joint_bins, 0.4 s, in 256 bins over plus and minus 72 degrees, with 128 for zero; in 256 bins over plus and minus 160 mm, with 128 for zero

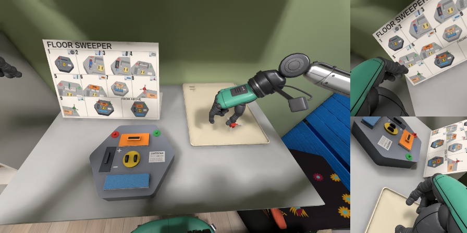R joints 79 78 -68 120 111 -63 -43, 426 -202 113, 0 2 -100, 21 98 2, 23, tips 15 21 124, 15 73 125, 7 44 75, -10 40 66, -21 39 59. L joints 129 91 -85 130 87 -87 40, 420 315 285, 0 0 -100, -100 -1 0, 96, tips 15 12 123, 21 -106 124, 4 -106 125, -13 -107 122, -28 -104 102. Torso joints 186. Base. Head -7 37. Camera 170 -11 448, 65 -10 -75, -12 -99 2

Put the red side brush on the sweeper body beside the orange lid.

123 142 128 122 119 143 149 60 128 128 128 128 128 128 128 128 128 128 128 128 128 128 128 128 128 128 128 128 128 128 255 128 128 128 128 128 128 128 128 128 128 128 128 128 128 128 128 128 128 128 128 128
